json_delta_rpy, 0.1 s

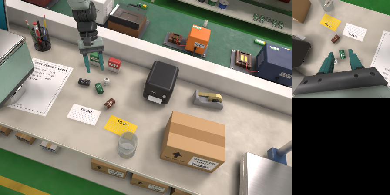R 370 163 152, 33 -35 -88, -81 -58 -7, 46. Camera 668 -445 860, -6 61 -79, 95 29 15

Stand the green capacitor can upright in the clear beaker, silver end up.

{"arm": {"position": {"x": 2.0, "y": 1.9, "z": -15.8}, "rotation": {"roll": 0.8, "pitch": -0.8, "yaw": 0.6}}}
